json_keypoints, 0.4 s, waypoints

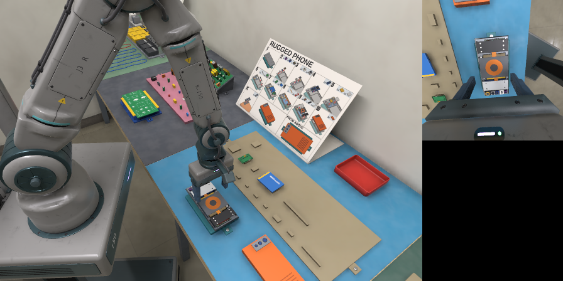R 399 99 879, 0 -1 -100, -87 -50 0, 80. Base. Camera 380 -394 1523, 3 74 -68, 100 -4 0
{"arm": {"points": [399.0, 99.8, 999.0, 442.3, 124.2, 878.9, 355.8, 74.1, 879.1]}, "base": [0.0, 0.0, 0.000]}

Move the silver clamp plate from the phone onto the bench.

{"arm": {"points": [377.9, 127.7, 983.3, 420.4, 152.5, 863.0, 333.7, 102.8, 863.6]}, "base": [0.1, 0.0, 0.000]}
